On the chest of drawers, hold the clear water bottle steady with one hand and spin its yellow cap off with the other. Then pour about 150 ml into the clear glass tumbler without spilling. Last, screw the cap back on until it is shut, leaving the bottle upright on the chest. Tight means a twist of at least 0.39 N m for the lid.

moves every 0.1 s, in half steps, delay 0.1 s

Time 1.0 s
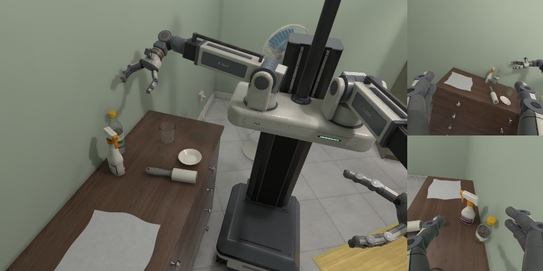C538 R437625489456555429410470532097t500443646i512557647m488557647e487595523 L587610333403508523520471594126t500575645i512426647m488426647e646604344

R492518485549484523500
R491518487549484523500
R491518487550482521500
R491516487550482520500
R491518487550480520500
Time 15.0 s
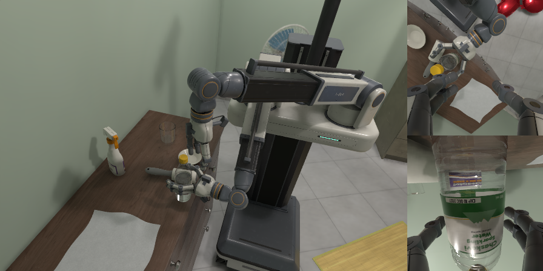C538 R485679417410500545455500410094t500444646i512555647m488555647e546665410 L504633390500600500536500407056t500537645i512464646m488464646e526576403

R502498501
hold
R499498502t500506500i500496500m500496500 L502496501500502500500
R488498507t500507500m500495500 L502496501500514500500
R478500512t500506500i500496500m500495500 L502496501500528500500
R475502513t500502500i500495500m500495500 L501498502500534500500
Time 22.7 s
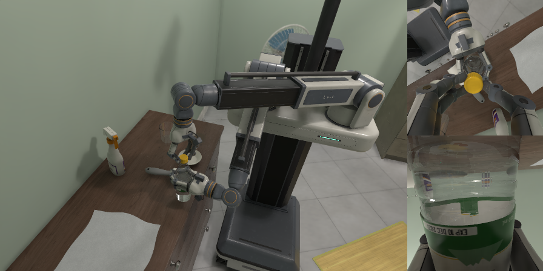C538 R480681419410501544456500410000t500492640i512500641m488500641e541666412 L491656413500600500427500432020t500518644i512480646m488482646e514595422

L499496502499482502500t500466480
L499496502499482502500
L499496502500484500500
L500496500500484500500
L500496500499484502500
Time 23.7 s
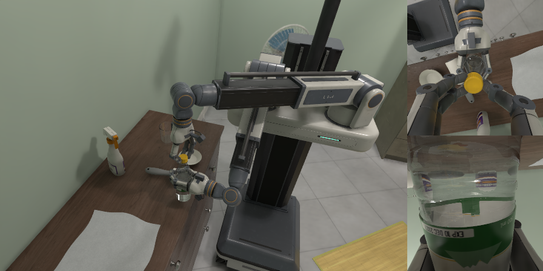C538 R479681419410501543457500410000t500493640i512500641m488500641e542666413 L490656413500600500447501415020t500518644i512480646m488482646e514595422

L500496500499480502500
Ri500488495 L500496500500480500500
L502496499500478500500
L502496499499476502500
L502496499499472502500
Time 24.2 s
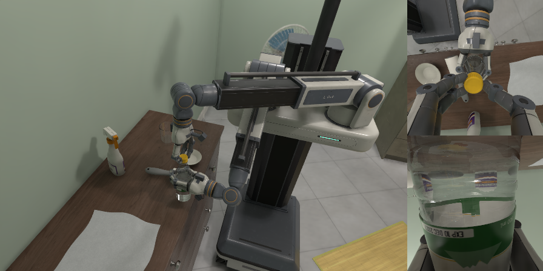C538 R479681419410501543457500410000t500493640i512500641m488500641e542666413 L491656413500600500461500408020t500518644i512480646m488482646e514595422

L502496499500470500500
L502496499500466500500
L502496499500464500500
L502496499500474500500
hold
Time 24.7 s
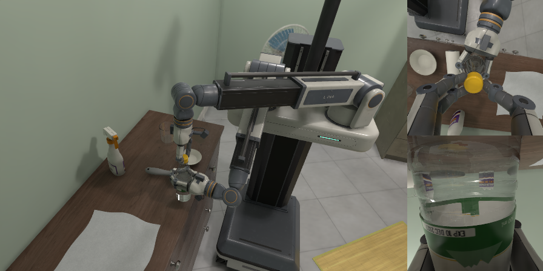C538 R480681419410501544456500410000t500493640i512500641m488500641e542666412 L491656413500600500486500401020t500518644i512480646m488483646e514595421

hold
Rt500525483m500489495
Li500530485
hold
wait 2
L501494498499456502500
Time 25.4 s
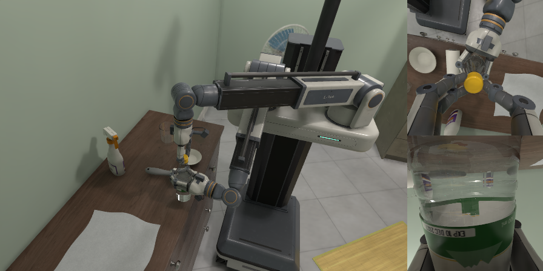C538 R480681419410501544456500410000t500493640i512500641m488500641e542666412 L491656413500600500487500401020t500518644i512480646m488483646e514595421

L501494498500414500500
L501494498500396500500
L502494499500394500500
L504496499500394500500
L504496499500394500500
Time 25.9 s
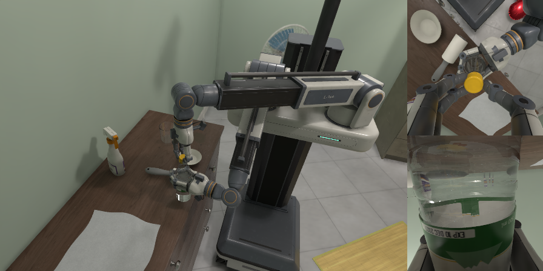C538 R479681419411501545455500411000t500493640i512500641m488500641e541666412 L491655412500600500562500421020t500518644i512480646m488483646e515595421

L504496499502394501500
L504496499502394501500
L504496499500394500500
L504496501500392500500
R504502501 L504496501502392501500
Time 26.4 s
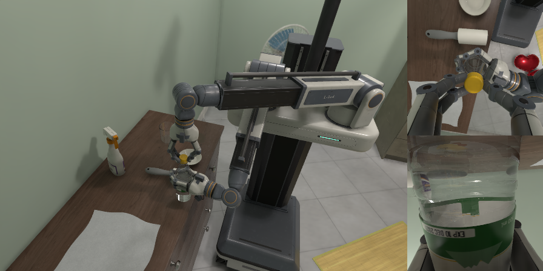C538 R480681419411501545455500411000t500493640i512500641m488500641e541666411 L492655412500600500600500507020t500519644i512480646m488483646e516595421

L504496501502394501500
L501496502500394500500
L501496502500394500500
L501494502502394501500
L501494502502394501500
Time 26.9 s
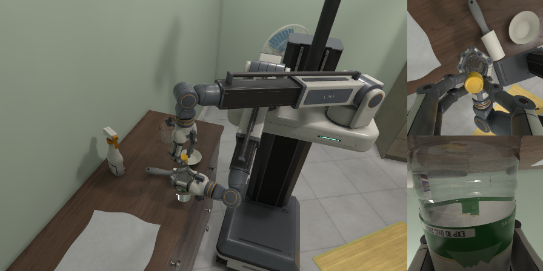C538 R480681419411501545455500411000t500493640i512500641m488500641e541666411 L492655413500600500550500587020t500519644i512480646m488483646e516595422

L501494502500394500500
L501494502500394500500
L499494502502394501500
L499492502502394501500
L499492502502394501500
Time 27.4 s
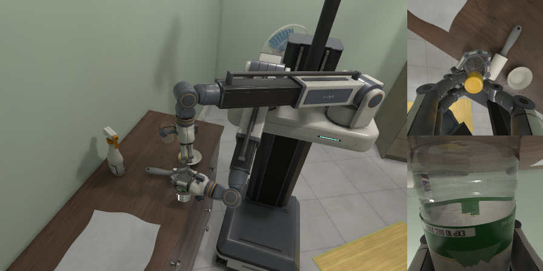C538 R480681419411501545455500411000t500493640i512500641m488500641e542666411 L492655414500600500456500590020t500519644i512480646m488483646e516595422

L499492502500394500500
L498490501500394500500
L498494501502400501500
L499498502502436501500
hold
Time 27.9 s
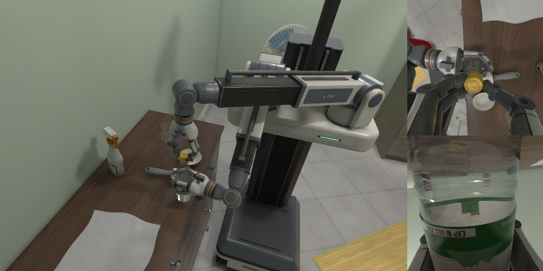C538 R480681419411501545455500411000t500493640i512500641m488500641e542666412 L491654414500600500402500519020t500518644i512480646m488483646e515594423

hold
L502498501500500500500
hold
L502492501
L503458497
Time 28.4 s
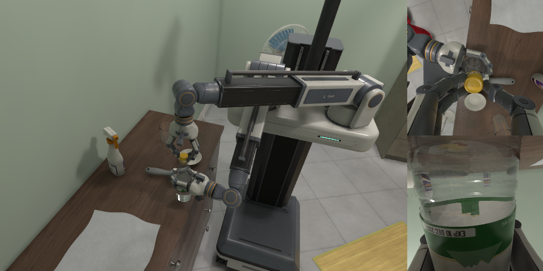C538 R480681419411501545455500411000t500493640i512500641m488500641e542666412 L491654414500600500401500514020t500519644i512480646m488483646e515594423

R502496501 L508422488
R498472501499504502500 L520418462
R493440502498508506500 L530432436
R476416509496514507500 L536444431
R458408523491522510500 L533450441
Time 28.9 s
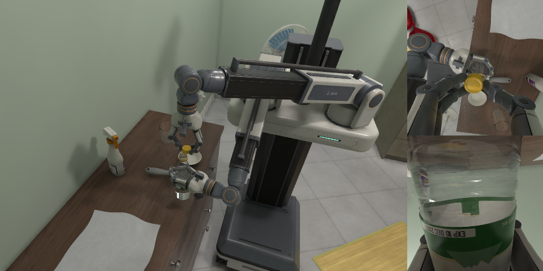C538 R478673420412499548452498412000t500493640i512500641m488500641e538659410 L496637404500600500401500515020t500518644i512480646m488483646e520578413

R440424545488528511500 L525460458
R433448563488532511500 L519472470
R432470578486532510500 L511484485
R440482588484532512500
R447490597484530510500 L502496501
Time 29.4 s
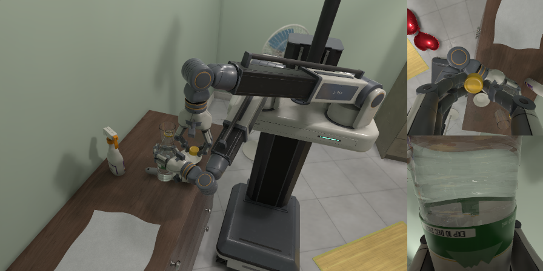C538 R462659435429498570431484430000t500493640i512500641m488500641e516649413 L500630395500600500401500515020t500518644i512480646m488483646e523573406

R455494601485528508500
R462496603485528508500
R466496605483526507500t500526483i500487494m500490496 Lt500467481i500531485
R466498605484526505500
R466502605484524505500
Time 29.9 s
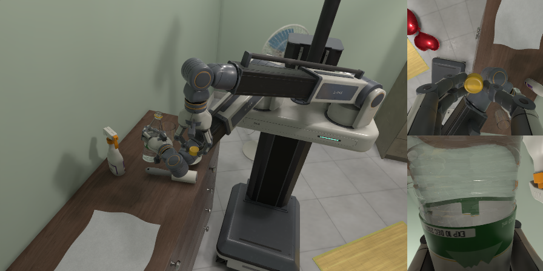C538 R450658463449504586417469453000t500493640i512500641m488500641e497646428 L500630395500600500401500515020t500519644i512480646m488483646e523573406

R467508603484524505500
R465514600484522505500
R461532593484518504500
R462546578489512503500
R473554546487506509500
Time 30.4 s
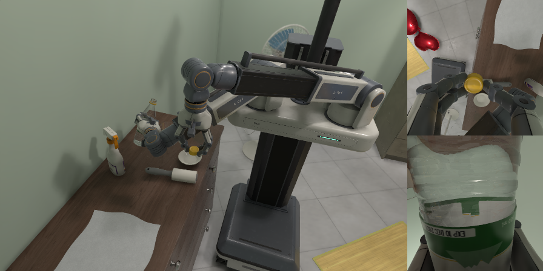C538 R440664490467514593411461475000t500493640i512500641m488500641e480648445 L500630395500600500401500515020t500519644i512480646m488483646e523573406

R488554517482502518500
R498546501478498525500
R501538498475498528500
R504532499474500530500
R504530501474500532500
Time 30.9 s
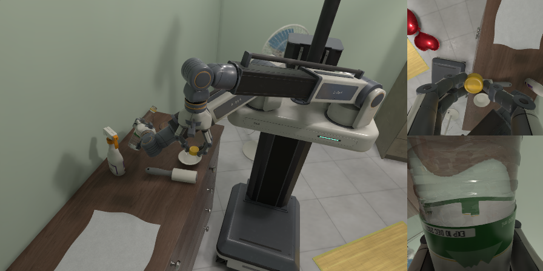C538 R437678493465523591421441484000t500493640i512500641m488500641e480654448 L500630395500600500401500515020t500519644i512480646m488483646e523573406

R504524501474500532500
R502518501474500530500
R502512499475500528500
R502508499475500528500
R502504501478498525500
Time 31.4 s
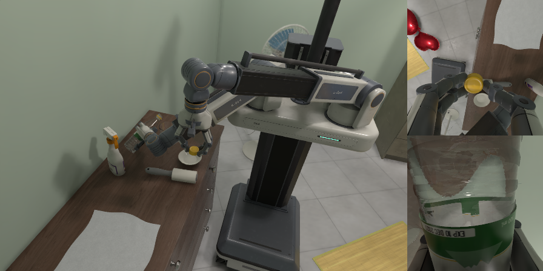C538 R437684493457532585440420500000t500493640i512500641m488500641e485654452 L500630395500600500401500515020t500519644i512480646m488483646e523573406

R502500501481498521500
R502494499483500520500
R501492498485500516500
R499492498488500513500
R500492500491500510500
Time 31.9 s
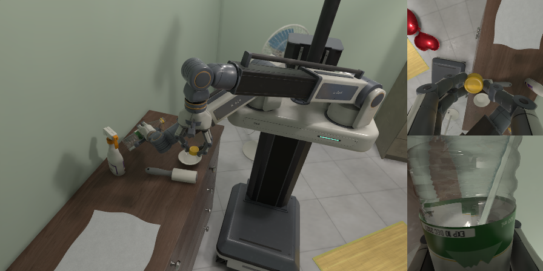C538 R437685493451536579456411512000t500493640i512500641m488500641e488652454 L500630395500600500401500515020t500519644i512480646m488483646e523573406

R500492500494500506500
R502494501
Rt500525485i500483491m500484491
hold
hold
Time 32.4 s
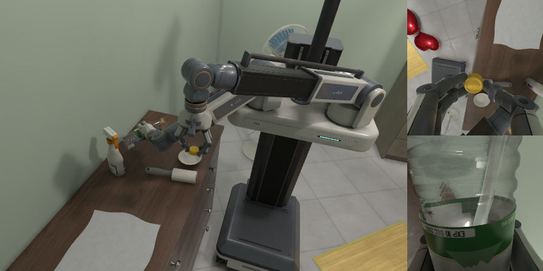C538 R436684493449536578459410515000t500493640i512499641m488499641e488651454 L500630395500600500401500515020t500519644i512480646m488483646e523573406

hold
L504498501
hold
L504498501
hold
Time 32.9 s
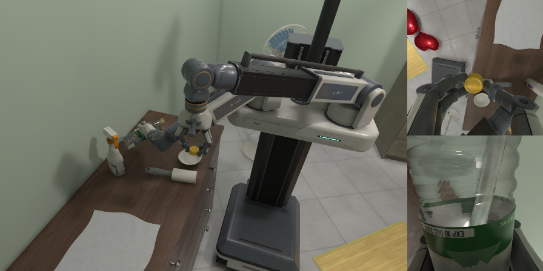C538 R436684493449536578459410515000t500492640i512499641m488499640e488651454 L500630395500600500401500515020t500519644i512480646m488483646e523573407

hold
R502494499494500505500
R501490498490500512500
R501486498488500513500
R500486500488500513500
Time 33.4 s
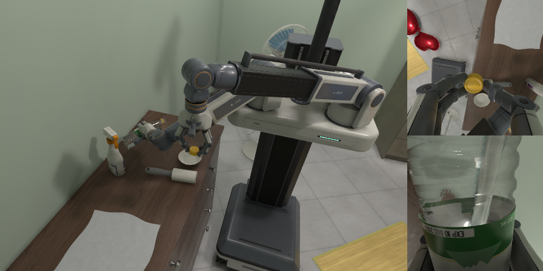C538 R436684493448537577464409518000t500492641i512499641m488499640e489650455 L500630395500600500401500515020t500519644i512480646m488483646e523573407

R502486501490500512500
R502486501491500510500
R502486499491500508500
R502488501494500506500
R502492501
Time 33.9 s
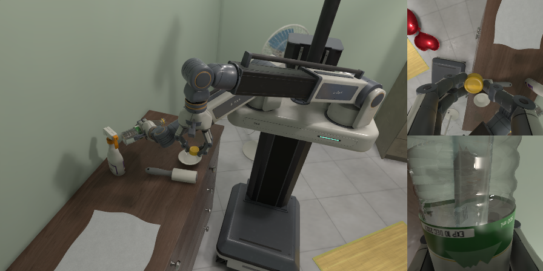C538 R436681492444538574472408526000t500492641i512499641m488499640e491648456 L500630395500600500401500515020t500519644i512480646m488483646e523573407

R502494501497500503500
hold
hold
R502494501
R502494501498500501500
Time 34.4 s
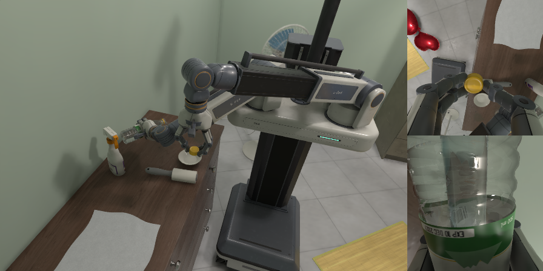C538 R436681492443537574473407527000t500492641i512499641m488499640e491647457 L500630395500600500401500515020t500519644i512480646m488483646e523573407

hold
R504494501
hold
R502494499498500501500
R502494499
